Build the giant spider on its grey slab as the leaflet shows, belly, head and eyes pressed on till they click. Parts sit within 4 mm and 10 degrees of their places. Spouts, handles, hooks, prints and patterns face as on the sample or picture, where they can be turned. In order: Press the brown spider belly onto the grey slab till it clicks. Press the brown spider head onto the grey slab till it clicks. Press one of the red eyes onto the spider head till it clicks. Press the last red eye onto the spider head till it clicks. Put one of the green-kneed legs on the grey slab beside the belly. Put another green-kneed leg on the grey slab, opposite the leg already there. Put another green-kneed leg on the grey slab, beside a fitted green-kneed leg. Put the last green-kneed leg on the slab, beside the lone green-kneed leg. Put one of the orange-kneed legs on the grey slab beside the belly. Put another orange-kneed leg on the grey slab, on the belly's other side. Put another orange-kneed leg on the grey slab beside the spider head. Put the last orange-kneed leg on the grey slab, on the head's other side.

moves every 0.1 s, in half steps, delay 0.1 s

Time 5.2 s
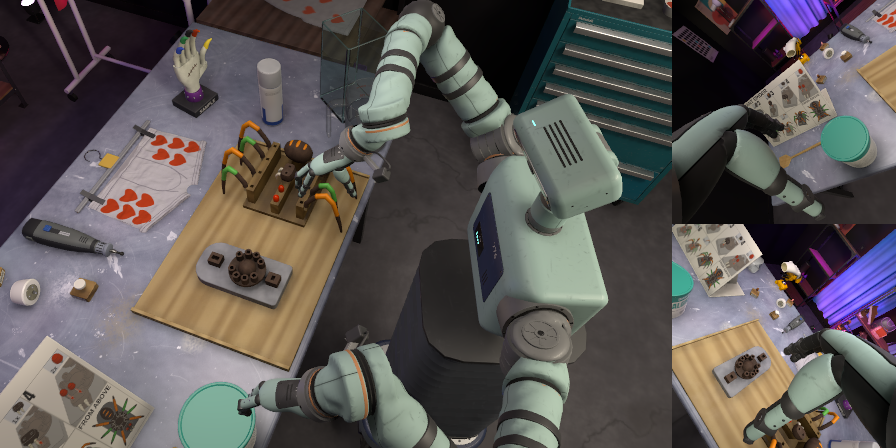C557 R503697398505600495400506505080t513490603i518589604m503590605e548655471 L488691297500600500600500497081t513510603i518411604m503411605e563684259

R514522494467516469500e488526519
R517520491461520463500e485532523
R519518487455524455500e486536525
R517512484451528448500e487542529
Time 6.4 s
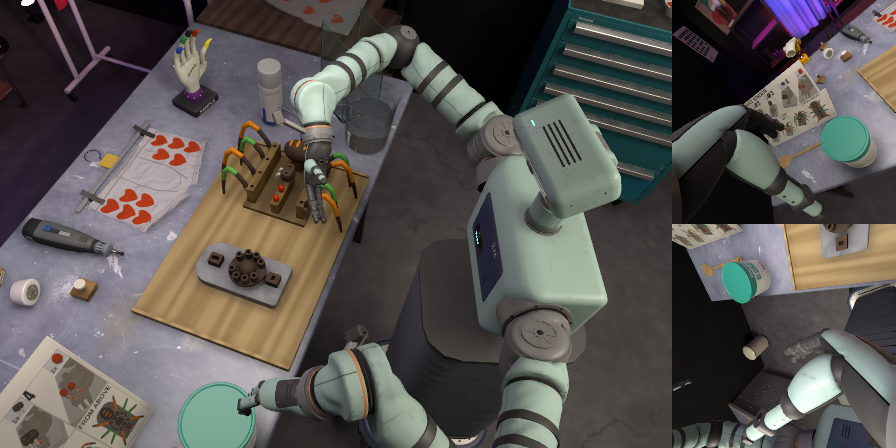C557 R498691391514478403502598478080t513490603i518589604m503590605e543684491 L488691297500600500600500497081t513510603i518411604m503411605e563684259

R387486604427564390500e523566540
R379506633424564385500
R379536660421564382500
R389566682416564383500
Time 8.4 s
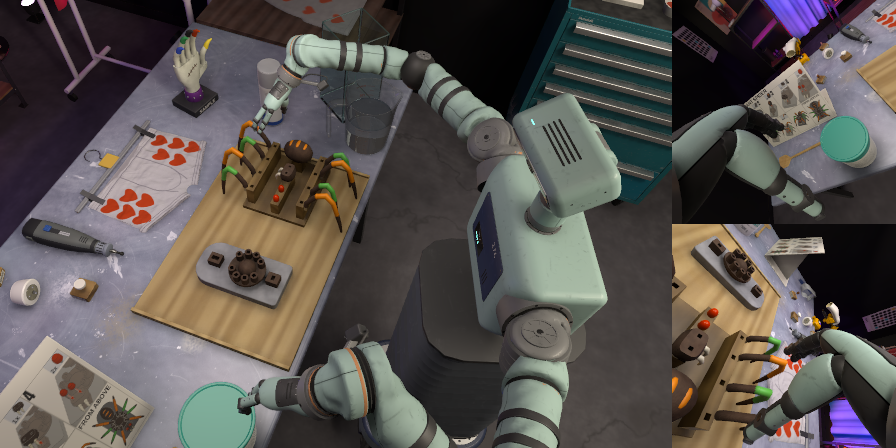C557 R469747493482598508440495420080t513490603i518589604m503590605e561715509 L488691298500600500600500497081t513510603i518411604m503411605e563684259

R547478495494476479500e493494496
R540478498494476484500
R535480500497478489500
R529482500498482491500
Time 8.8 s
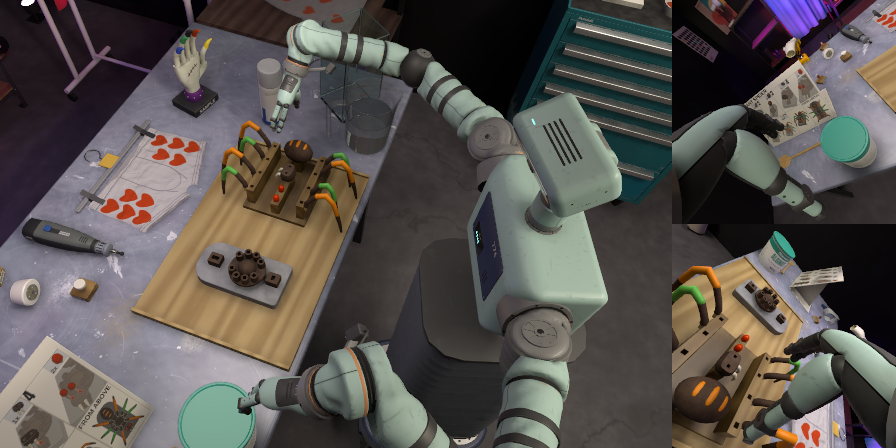C557 R479743492495600501455499411080t513490603i518589604m503590605e560713509 L488691298500600500600500497081t513510603i518411604m503411605e563684259

R523484501498486493500
R516488501497490495500
R512492502499494498500e492504498
R508494500501496498500
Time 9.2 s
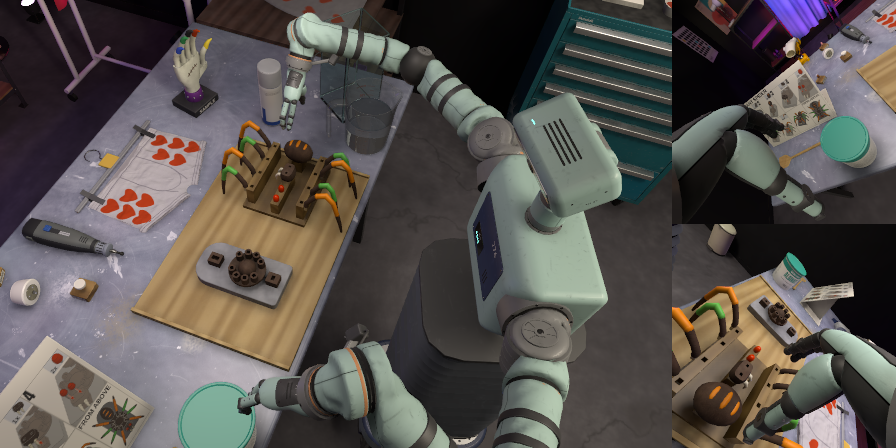C557 R483740493499600499464499407080t513490603i518589604m503590605e560711509 L488691298500600500600500497081t513510603i518411604m503411605e563684259

hold
L502496499
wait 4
R503496497
R503494497
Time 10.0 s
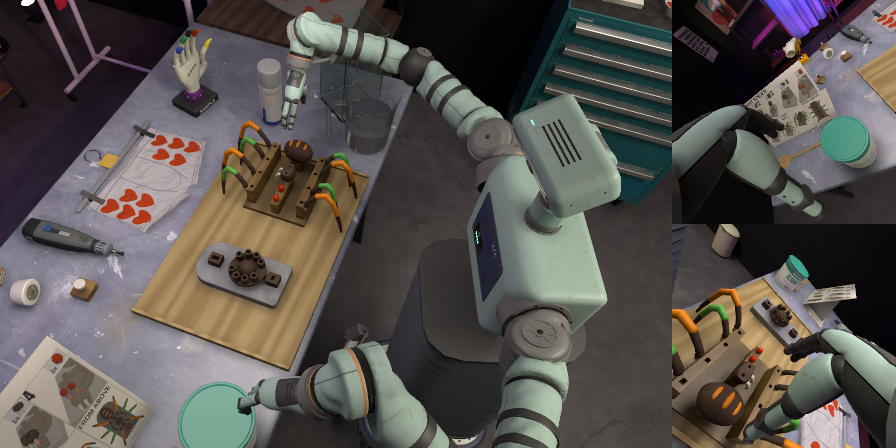C557 R484740493500600500465500406080t513490603i518589604m503590605e559712508 L488691298500600500600500497081t513510603i518411604m503411605e563684259

hold
hold
hold
Re500492500
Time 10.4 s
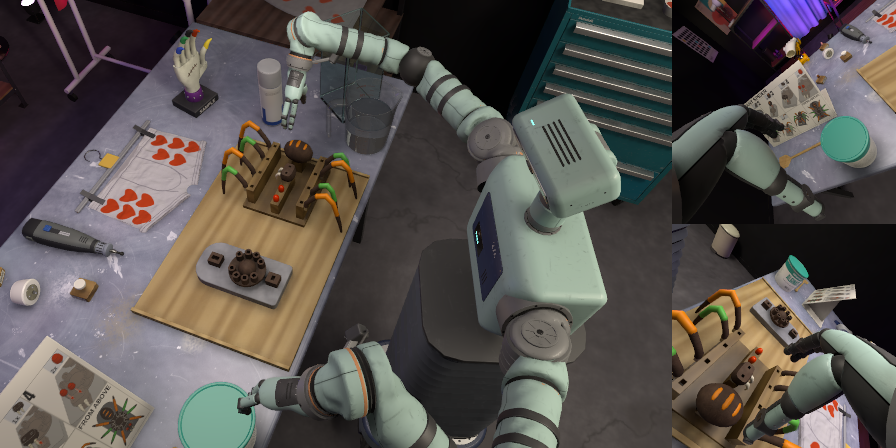C557 R484740492500600500465500406080t513490603i518589604m503590605e560712508 L488691298500600500600500497081t513510603i518411604m503411605e563684259

Re506480502
Re505468504
Re506470502
Re506470500
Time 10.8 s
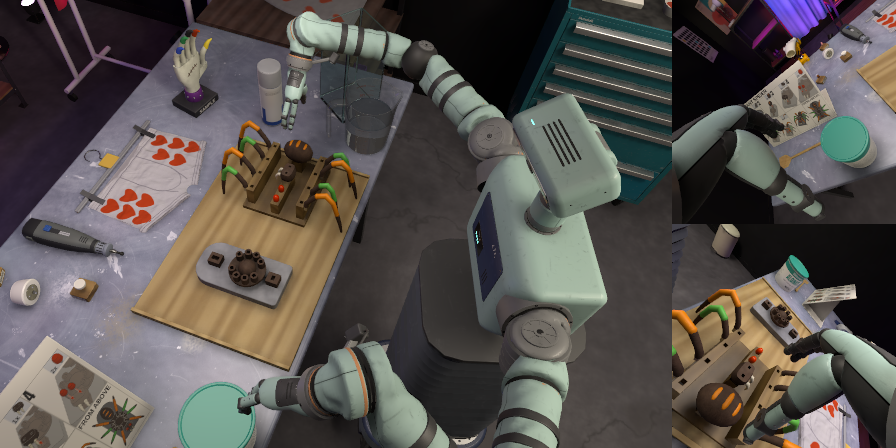C557 R484740492500600500465500406080t513490603i518589604m503590605e560707509 L488691298500600500600500497081t513510603i518411604m503411605e563684259

Re504472501
Re502480501 Le500502500
hold
R504496501
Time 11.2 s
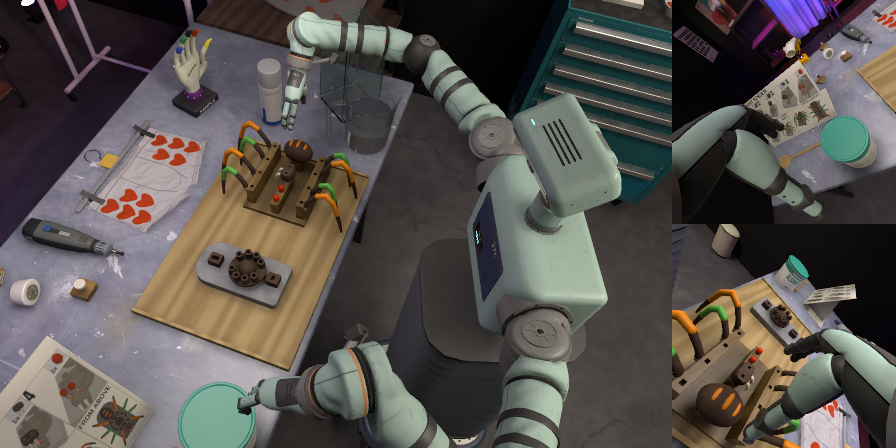C557 R484740492500600500465500406080t513490603i518589604m503590605e561703509 L488691298500600500600500497081t513510603i518411604m503411605e563684259

hold
hold
hold
Ri501500500
Rm501500500
Ri502500500m502500500
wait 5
R502474499 L494514513501506502500
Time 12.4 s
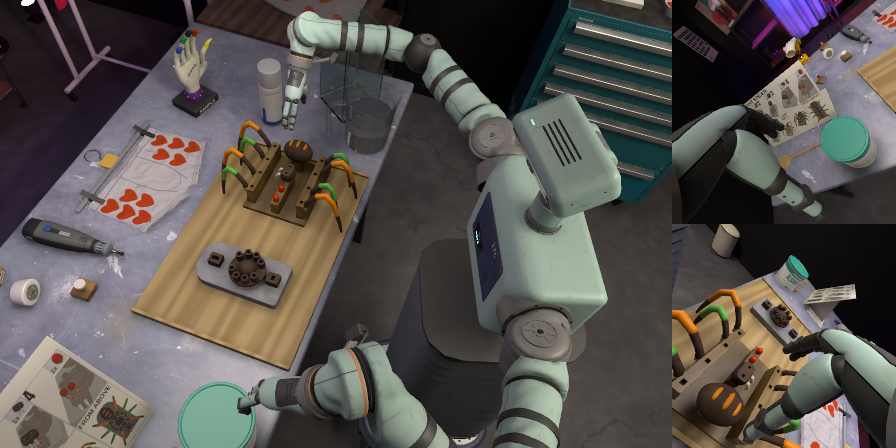C557 R484740493500600500465500406080t513490603i520589604m505590605e561702509 L488691298500600500600500497081t513510603i518411604m503411605e563684259

R505460497501500504500t500502501i500495501m500497500 L481532528505514504500
R516492494507500519500t500504501i500492501m500495500 L471548541507520506500
R530538490512500531500t500505501m500495500 L464560552508524507500
R537572488513500539500t500505501i500496500m500495500 L462566557510526507500
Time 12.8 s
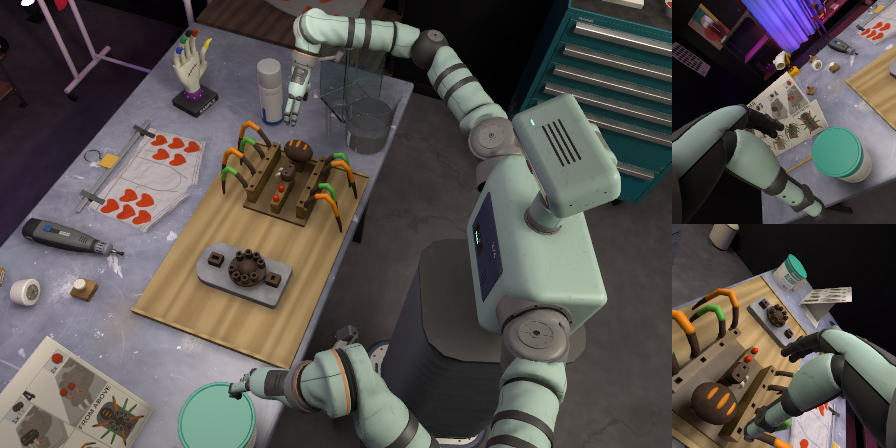C557 R486738492490599503465500406080t513492604i520582605m505586605e565701511 L482700305497600503599503485081t513510603i518411604m503411605e561688259

R536590490515500540500m500495500 L461566559510526507500
R525590495513498533500t500503500 L459566559510526507500
R507582498508498523500t500503500 L456568556513526506500
R494566500505500512500 L454570555513526504500
